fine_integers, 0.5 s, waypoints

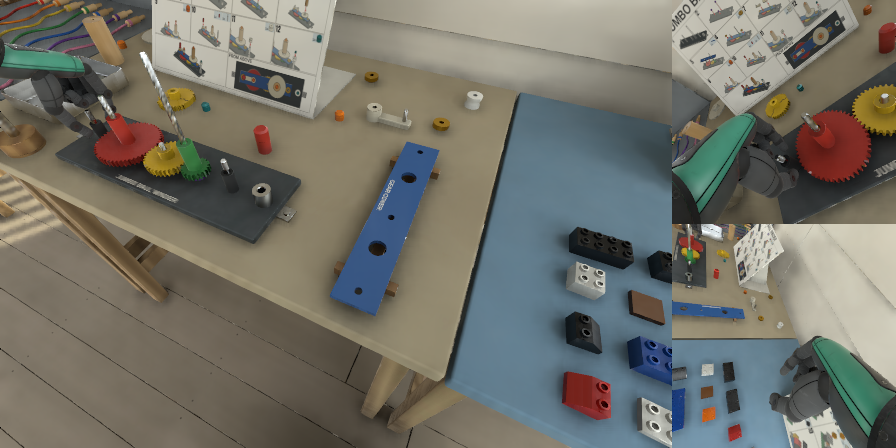R 414 -456 304, -4 9 -100, 90 43 0, 16, tips 15 25 124, 15 69 126, 7 44 74, -10 41 66, -21 39 59. L 669 394 47, 0 -4 -100, -90 44 -1, 17, tips 15 -25 124, 15 -69 125, 6 -44 71, -10 -41 63, -22 -39 57. Base. Head 0 34. Camera 218 0 356, 61 0 -79, 0 -100 0
41366,-45571,30432,-16338,-25896,-839,1629,1519,2504,12403,1522,6907,12563,652,4359,7435,-968,4052,6564,-2098,3933,5935,66906,39429,4740,16518,-26447,491,1676,1524,-2494,12414,1514,-6905,12523,624,-4435,7127,-952,-4093,6263,-2179,-3946,5706,0,0,0,6,6010

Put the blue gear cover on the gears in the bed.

41368,-45583,30425,-16338,-25894,-840,1562,1531,2509,12404,1470,6795,12554,647,4389,7373,-969,4040,6478,-2162,3939,5884,66379,38327,7231,15840,-26842,481,1680,1513,-2509,12433,1453,-6967,12520,628,-4439,7320,-1051,-4087,6521,-2121,-3945,5922,7,-13,0,-3,6011
